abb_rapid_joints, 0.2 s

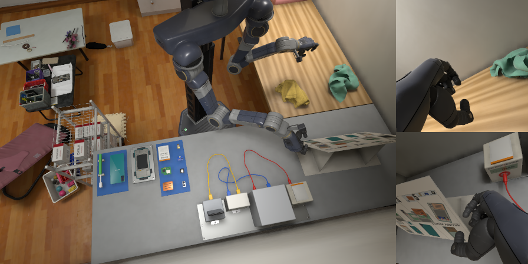R joints -12 42 -7 81 16 -74 89, 635 42 201, 24 87 -44, 73 -46 -50, 17, tips 17 25 106, 17 69 108, 6 44 74, -10 40 66, -22 39 60. L joints 51 -8 -18 138 -39 -72 29, 292 478 188, 16 48 -86, -26 -82 -50, 17, tips 17 -25 106, 17 -69 108, 6 -44 74, -10 -40 66, -21 -39 59. Torso joints 576. Base. Camera 626 -586 1157, -33 25 -91, 63 78 -1
T_ROB_R: MoveAbsJ [-11.8,42.1,-7.2,80.7,16.0,-73.8,89.0], vmax, fine, tool0;
T_ROB_R: g_MoveTo 16.7;
T_ROB_R: Set_thumb [17.0,24.6,106.2];
T_ROB_R: Set_index [17.3,69.1,107.8];
T_ROB_R: Set_middle [6.0,43.6,74.4];
T_ROB_R: Set_ring [-10.2,40.1,65.8];
T_ROB_R: Set_little [-21.7,38.8,59.7];
T_ROB_L: MoveAbsJ [50.6,-8.2,-18.2,138.1,-39.2,-71.9,29.4], vmax, fine, tool0;
T_ROB_L: g_MoveTo 16.9;
T_ROB_L: Set_thumb [17.3,-24.6,106.3];
T_ROB_L: Set_index [17.0,-69.5,107.6];
T_ROB_L: Set_middle [6.2,-43.5,74.1];
T_ROB_L: Set_ring [-10.0,-40.1,66.3];
T_ROB_L: Set_little [-21.2,-39.2,59.3];
Set_torso [575.9];
Set_base [0.0,0.0,0.0];

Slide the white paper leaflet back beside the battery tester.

T_ROB_R: MoveAbsJ [-11.0,43.1,-6.6,73.3,17.9,-68.2,85.2], vmax, fine, tool0;
T_ROB_R: Set_thumb [16.9,24.5,106.2];
T_ROB_R: Set_middle [6.0,43.6,74.5];
T_ROB_R: Set_little [-21.4,38.7,59.7];
T_ROB_L: g_MoveTo 16.8;
T_ROB_L: Set_thumb [17.3,-24.3,105.9];
T_ROB_L: Set_index [17.1,-69.5,107.9];
T_ROB_L: Set_middle [6.2,-44.0,73.8];
T_ROB_L: Set_ring [-10.0,-40.1,66.5];
T_ROB_L: Set_little [-20.9,-39.2,59.3];
Set_base [-0.1,-0.1,0.0];
